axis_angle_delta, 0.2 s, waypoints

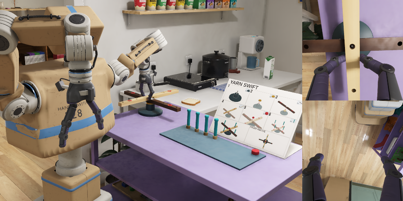R 373 -288 326, 0 0 -100, 0 100 0, 126, tips 0 -74 146, 0 74 147. L -85 702 106, 3 14 -99, 97 -22 0, 23, tips 0 21 145, 0 -19 146. Base. Camera 1021 -933 705, -52 80 -30, 83 55 1

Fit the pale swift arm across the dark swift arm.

right position: 0.0 0.0 0.0
left position: 0.0 -0.1 -0.9; rotation: 0.83 -0.55 0.06 0.4; gripper: 0.9; thumb: 0.0 -2.3 -1.0; index: 0.0 3.3 -1.7
